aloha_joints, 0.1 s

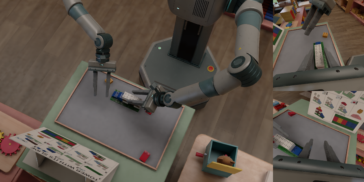R joints 69 59 -80 124 -140 57 55, 661 -236 879, 69 26 -68, 35 -94 0, 46. L joints 109 13 -140 97 -151 -18 64, 606 -93 868, 0 -77 -64, -100 1 -1, 46. Torso joints 639. Base. Camera 1205 195 2365, -39 -17 -91, -43 90 1
[1.900, 0.234, -2.446, 1.686, -2.637, -0.318, 1.112, 0.36, 1.206, 1.028, -1.400, 2.160, -2.452, 0.997, 0.960, 0.36, 0.639, 0.000, 0.000, 0.000]

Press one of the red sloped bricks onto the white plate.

[1.922, 0.232, -2.452, 1.692, -2.631, -0.326, 1.122, 0.36, 1.204, 1.028, -1.401, 2.158, -2.453, 0.996, 0.960, 0.36, 0.639, 0.000, 0.000, 0.000]
